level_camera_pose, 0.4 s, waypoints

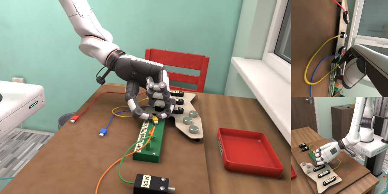R 45 300 548, 23 55 -80, 96 1 28, 1, tips 24 51 154, 26 82 156, 9 63 93, -14 60 83, -30 58 75. Base. Camera 1106, 2 40 92, 100 -6 0
R511575387523555420596501528001t500500500i500500500m500500500r500500500l500500500 B500500500

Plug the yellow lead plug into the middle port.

R509575392535555425590501543000t501504499i501497499m500500499l500501499
